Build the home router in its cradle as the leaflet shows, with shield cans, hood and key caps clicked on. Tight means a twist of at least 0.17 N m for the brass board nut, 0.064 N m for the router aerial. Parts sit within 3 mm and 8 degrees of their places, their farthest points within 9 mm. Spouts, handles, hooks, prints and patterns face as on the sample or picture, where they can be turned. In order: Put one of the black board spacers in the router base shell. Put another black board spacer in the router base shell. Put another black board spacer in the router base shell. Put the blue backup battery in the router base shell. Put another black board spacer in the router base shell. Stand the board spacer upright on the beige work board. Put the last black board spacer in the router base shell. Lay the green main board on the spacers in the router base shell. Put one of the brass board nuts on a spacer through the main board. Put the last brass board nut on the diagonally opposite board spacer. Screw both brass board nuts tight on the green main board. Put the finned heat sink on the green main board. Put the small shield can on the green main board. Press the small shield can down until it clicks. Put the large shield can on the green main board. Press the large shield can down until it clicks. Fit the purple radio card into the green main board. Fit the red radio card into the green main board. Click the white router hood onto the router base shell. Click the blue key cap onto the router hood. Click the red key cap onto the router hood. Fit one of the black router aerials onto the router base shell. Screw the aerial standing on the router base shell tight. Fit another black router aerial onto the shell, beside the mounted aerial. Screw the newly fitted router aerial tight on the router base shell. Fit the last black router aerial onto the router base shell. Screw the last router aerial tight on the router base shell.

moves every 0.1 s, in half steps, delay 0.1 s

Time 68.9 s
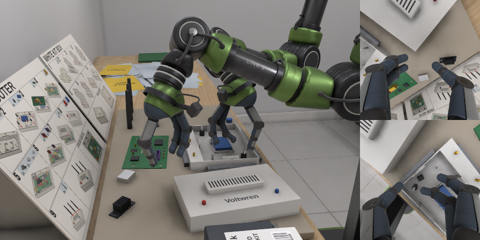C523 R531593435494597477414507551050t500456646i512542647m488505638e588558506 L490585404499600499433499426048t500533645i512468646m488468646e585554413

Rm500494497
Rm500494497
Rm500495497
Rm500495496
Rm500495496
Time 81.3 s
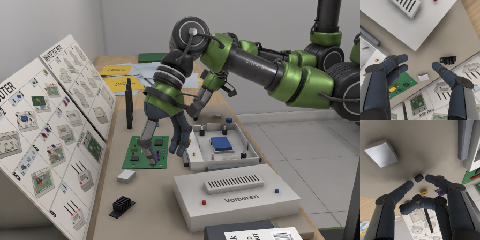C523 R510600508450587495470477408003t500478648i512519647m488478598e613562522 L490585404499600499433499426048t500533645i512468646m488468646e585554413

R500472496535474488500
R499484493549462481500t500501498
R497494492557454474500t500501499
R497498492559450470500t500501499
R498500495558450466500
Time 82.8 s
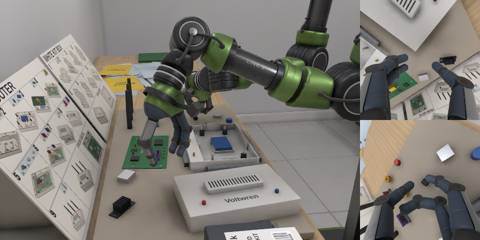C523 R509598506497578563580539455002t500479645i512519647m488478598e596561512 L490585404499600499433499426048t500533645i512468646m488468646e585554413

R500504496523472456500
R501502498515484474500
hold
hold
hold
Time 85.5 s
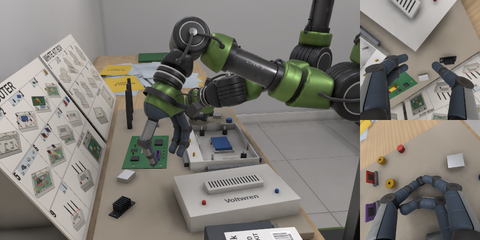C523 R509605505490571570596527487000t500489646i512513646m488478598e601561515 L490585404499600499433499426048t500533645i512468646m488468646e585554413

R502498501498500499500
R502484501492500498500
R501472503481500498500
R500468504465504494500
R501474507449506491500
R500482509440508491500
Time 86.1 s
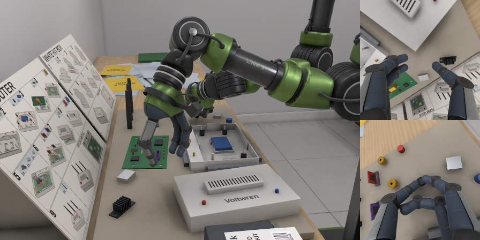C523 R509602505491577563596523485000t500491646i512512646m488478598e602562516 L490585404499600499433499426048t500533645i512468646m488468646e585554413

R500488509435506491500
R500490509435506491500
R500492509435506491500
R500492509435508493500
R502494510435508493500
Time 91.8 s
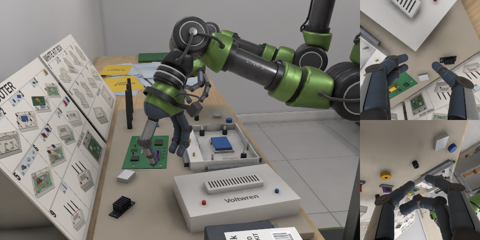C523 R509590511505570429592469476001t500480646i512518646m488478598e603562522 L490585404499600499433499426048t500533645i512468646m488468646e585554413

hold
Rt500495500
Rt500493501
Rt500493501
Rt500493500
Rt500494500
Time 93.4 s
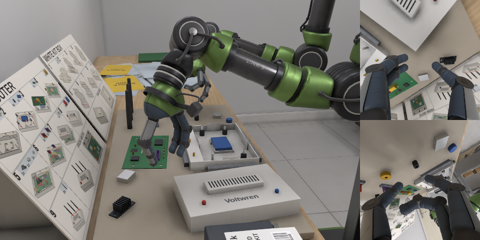C523 R509590511505570429592469476025t500455645i512518646m488478599e603562522 L490585404499600499433499426048t500533645i512468646m488468646e585554413

Rm500502505
Rm500502505
Rm500503505
Rm500503504
Rm500503504
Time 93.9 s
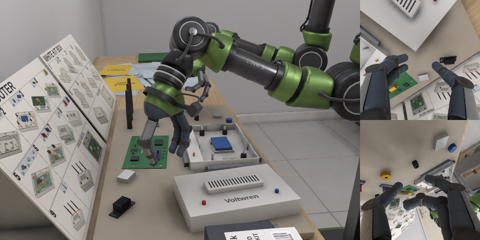C523 R509590511505570429592469476028t500455645i512518646m488482607e603562522 L490585404499600499433499426048t500533645i512468646m488468646e585554413

Rm500503504
Rm500503504
Rm500503504
Rm500503504
Rm500503504
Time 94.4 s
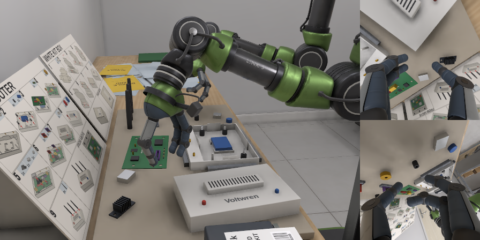C523 R509590511505570429592469476029t500455645i512518646m488486612e603562522 L490585404499600499433499426048t500533645i512468646m488468646e585554413

Rm500504504
Rm500504504
Rt500504500i500510500m500521522
Rt500512500m500539530
Rt500512500
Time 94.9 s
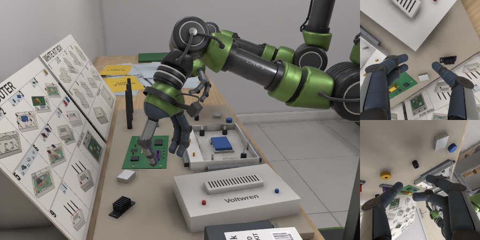C523 R509590511505570429592469476038t500459645i512524646m488506635e603562522 L490585404499600499433499426048t500533645i512468646m488468646e585554413

Rt500512500
Rt500500499i500499500m500506503
Rt500502500i500501500m500503501
Rt500502500i500499500m500499500
Rt500507499i500497499m500497499
Rt500509498i500494499m500494499
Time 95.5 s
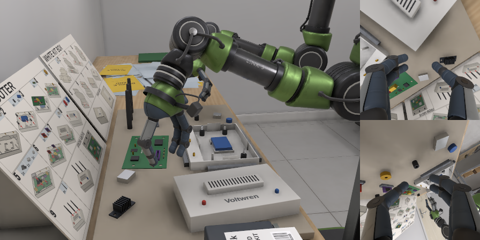C523 R509590511505570429592469476040t500469645i512527646m488527646e603562522 L490585404499600499433499426048t500533645i512468646m488468646e585554413

Rt500501500i500502500m500502500
Rm500504501
Ri500504501
R503500499501502498500t500503501i500496501m500496501
R502500496512506493500t500509500i500490500m500491500
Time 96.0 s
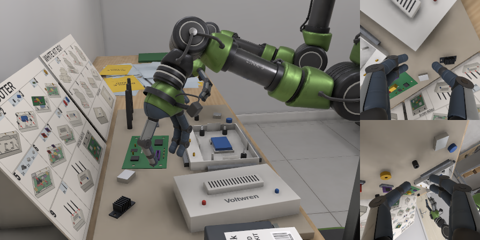C523 R509590511505570429592469476038t500472645i512527646m488528647e603562522 L490585404499600499433499426048t500533645i512468646m488468646e585554413

R503502493527512486500t500502500i500498500m500498500
R504506487547522476500t500506499i500495499m500495499
R504510482563532470500t500501500i500499500m500499500
R503512479576540470500t500503499i500497499m500497499
R503514479579544474500t500502500i500498500m500497500
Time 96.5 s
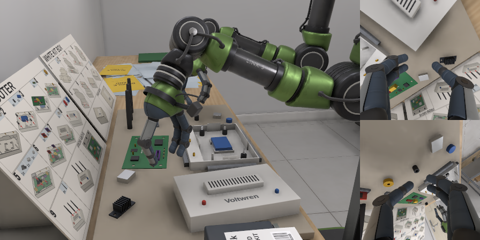C523 R509592510508587451582466454024t500479645i512520646m488521646e601562521 L490585404499600499433499426048t500533645i512468646m488468646e585554413

R503518484567538481500t500501500i500499500m500499500
R503520488550528488500t500504499i500497499m500497499
R503514495529516494500t500499500i500500501m500499500
Rt500502500i500498500m500498500
R502502501t500499501i500501501m500501501
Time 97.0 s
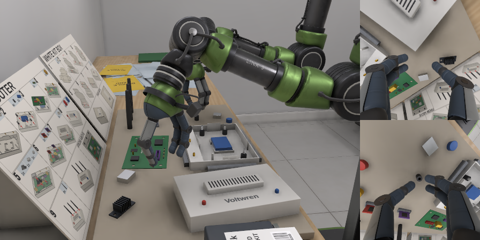C523 R510596507511598487566483426020t500481644i512518646m488518646e597561518 L490585404499600499433499426048t500533645i512468646m488468646e585554413

Rt500503499i500497499m500498499
Rt500499500i500499500m500499500
Rt500503499i500496499m500497499
Rt500505499i500495499m500495499
R503508499t500506498i500495498
R503526499498500499500t500497502i500503501m500503501
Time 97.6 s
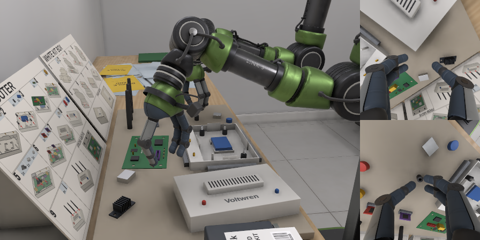C523 R509596507511599487565483426011t500485644i512514646m488514645e597561518 L490585404499600499433499426048t500533645i512468646m488468646e585554413

R503538499t500495502
R503538499
R503526499
R503514499
hold
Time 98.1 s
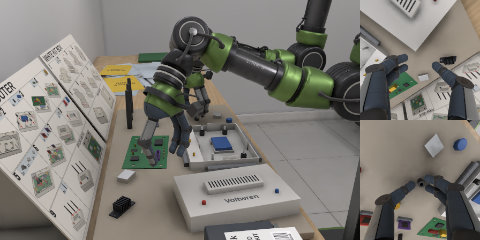C523 R510603507512598487565482426018t500482645i512517647m488518646e598561518 L490585404499600499433499426048t500533645i512468646m488468646e585554413

hold
Rt500503500i500496500m500496500 Lt500497500i500503500m500502500
Rt500504500i500495500 Li500502500
Ri500495500m500496500 Li500502500m500502500
Rt500504500i500495500m500496500 Lt500498500i500502500m500502500
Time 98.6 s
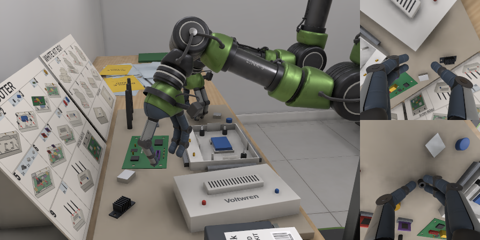C523 R510603507512598487565482426012t500485645i512513647m488514646e598561518 L490585404499600499433499426044t500531645i512469646m488470646e585554413

Rt500504500i500495500m500496500 Lt500501500i500500501m500499500
R503500499i500495500m500495500 Lt500500501i500501500m500501500
Rt500499500i500494500m500495500
Rt500499500i500497500m500499500
Rt500503499i500497498m500498499
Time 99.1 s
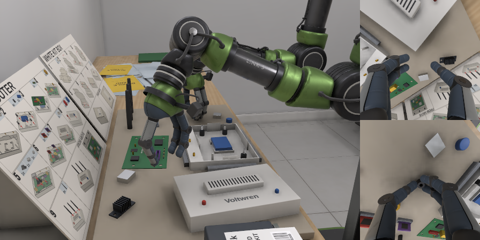C523 R510603507512598487565482426006t500486645i512508648m488510647e598561518 L490585404499600499433499426043t500531646i512471647m488471646e585554413

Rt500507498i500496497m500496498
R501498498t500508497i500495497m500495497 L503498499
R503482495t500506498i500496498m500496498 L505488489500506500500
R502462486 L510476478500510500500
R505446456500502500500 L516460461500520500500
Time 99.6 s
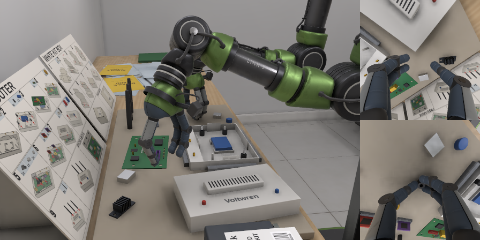C523 R510601506512598487565482426003t500488645i512507646m488510646e598561518 L490583402499600499431499428043t500531646i512471647m488471646e586555412

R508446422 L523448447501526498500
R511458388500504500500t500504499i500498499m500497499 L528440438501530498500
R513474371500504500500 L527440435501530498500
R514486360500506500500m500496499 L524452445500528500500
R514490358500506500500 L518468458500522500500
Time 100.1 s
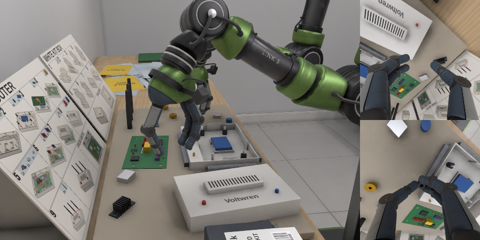C523 R512593487511598487563483425002t500489645i512506645m488511646e593560514 L495573391500600500419500442043t500531646i512471647m488471646e587555408

R514492358 L512484475
R515492361498504499500t500504499i500498500m500494498 L506494487500506500500
R515492361498504499500t500505498m500493497
R515492363498506499500
R513494371i500498499
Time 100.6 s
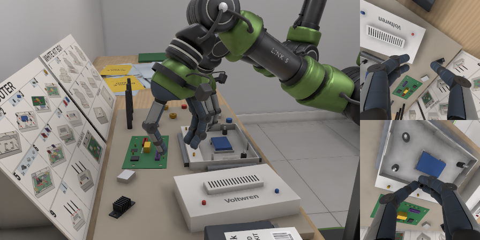C523 R515592454511598487560483422001t500489645i512505646m488510646e584556500 L497570387499600500414500449043t500531646i512471647m488471646e588555406

R512498386498504499500
R510504414
R509508440
R506508469
R503504488499502502500
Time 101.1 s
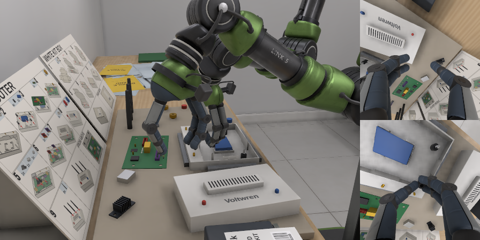C523 R517593435511598486559482421001t500489645i512505645m488510646e580552490 L497570387499600500414500449043t500531646i512471647m488471646e588555406

hold
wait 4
R501498503
hold
hold
R501500503
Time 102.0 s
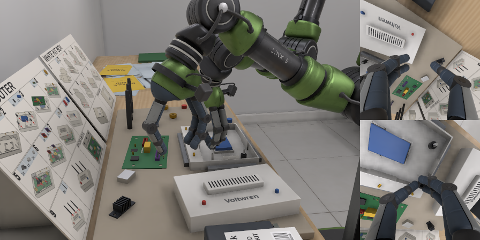C523 R517593435510598486558482421001t500489645i512505645m488510646e580552490 L497570387499600500414500449043t500531646i512471647m488471646e588555406

R502504505
R504506506
R505510504
R503510504
R504512502
R501512503
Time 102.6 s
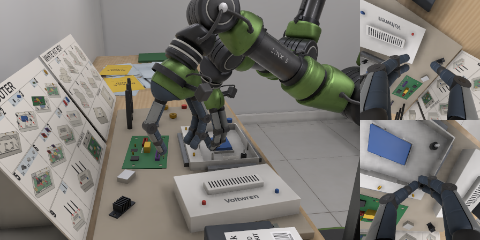C523 R517595436510598486558482421001t500489645i512505645m488510646e581553491 L497570387499600500414500449043t500531646i512471647m488471646e588555406

R502512501
R502512501
R502510501
R502512501
R501512503
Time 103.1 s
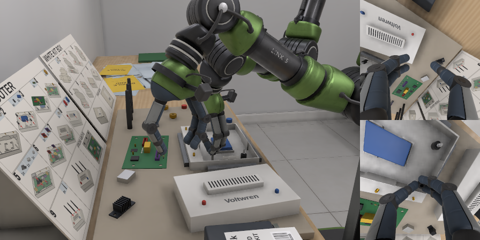C523 R517598435510598486558482421001t500489645i512505645m488510646e581553491 L497570387499600500414500449043t500531646i512471647m488471646e588555406

R503512504
R503510504
R503512504
R501512503
R501512503
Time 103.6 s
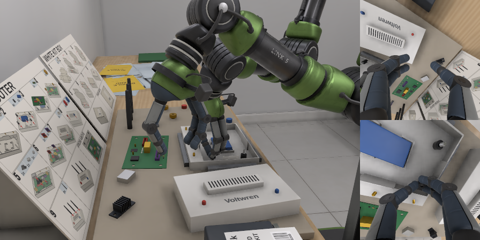C523 R517600435510598486558482421001t500489644i512505645m488510646e581553491 L497570387499600500414500449043t500531646i512471647m488471646e588555406

R501512503
R501510503
hold
hold
hold
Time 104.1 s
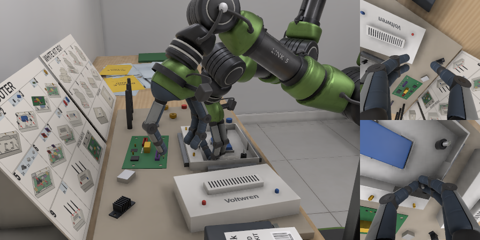C523 R517603435510598486558483421001t500490644i512506645m488511646e581553492 L497570387499600500414500449043t500531646i512471647m488471646e588555406

Rt500503499i500499500m500495498
Rt500501500m500498500
Rt500499500i500501500m500501500
Rt500498500i500502500m500502500
Rt500496500i500504500m500503500
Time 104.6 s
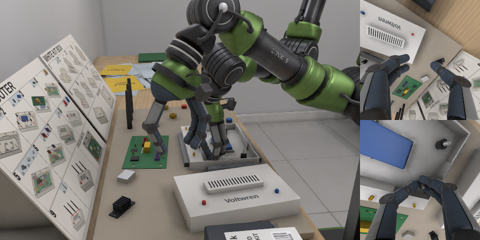C523 R517603436510598486558483421003t500489645i512506646m488512647e581553492 L497570387499600500414500449043t500531646i512471647m488471646e588555406

Rt500495500i500505500m500504500
hold
Rt500496500i500504500m500503499
Ri500503500
hold
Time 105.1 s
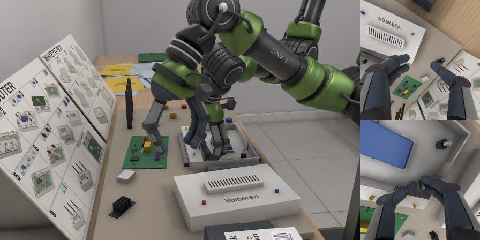C523 R517603436510598486558483421011t500484644i512511645m488515646e581553492 L497570387499600500414500449043t500531646i512471647m488471646e588555406

Rt500498501i500502501
Rm500502501
Rt500497501i500503501
Rt500501500i500501500m500498500
R502496501t500503499i500499499m500497499
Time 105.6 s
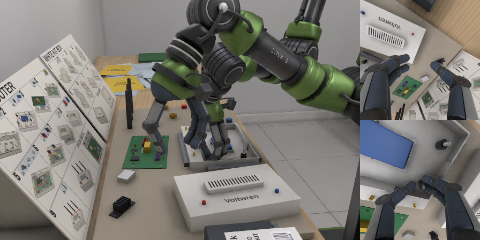C523 R517602436510598486558482421014t500483644i512513646m488516646e581553492 L497570387499600500414500449043t500531646i512471647m488471646e588555406

R502480501t500501500i500501500m500500499
R502458505496502503500t500494501i500507501m500506501 L502498505500498500500
R497444521489520510500t500490502i500511501m500510501 L498502519500492500500
R491444542479542521500t500491501i500510501 L492510536500484500500
R485458564470566526500 L481520562500472500500
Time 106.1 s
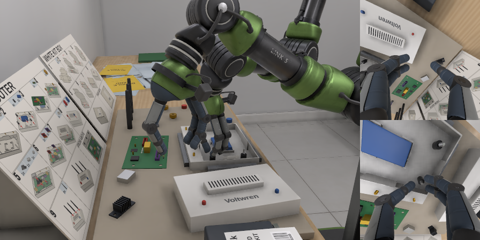C523 R517597436508598484557482420022t500480645i512519646m488519646e582554492 L497570387499600500415500448043t500531646i512471647m488471646e588555406

R483476576465578527500 L475526585500462500500
R481490582462584524500i500501500 L468532604500454500500
R478498583460586519500 L464536613500450500500
R476500584459586511500 L464538618500448500500
R476500582459586507500 L464538618500448500500
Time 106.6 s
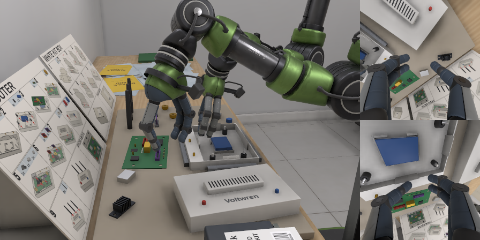C523 R512592451475590464511466407032t500475645i512524647m488524646e592559507 L491576405500600500432500426043t500531646i512471647m488471646e583553413

R476500582459584503500 L464538618502446501500
R476500582460584501500 L463538615502446501500
R476500584460582496500 L463538615503446499500
R476500584460582490500 L465538614503448499500
R475500581460580487500 L465538610502450501500
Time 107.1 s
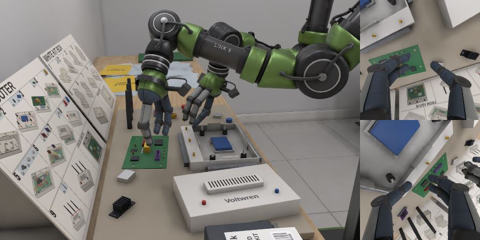C523 R505592470447576463454438436032t500475645i512524647m488524646e601562517 L481586433500600501470501405043t500531646i512471647m488471646e567542427

R475500581458580486500 L469538603500452500500
R473500580459582485500 L475536581500462500500
R474498583460582481500 L484530557502472501500
R473498580461580479500 L492520530502486501500
R473498580462580477500
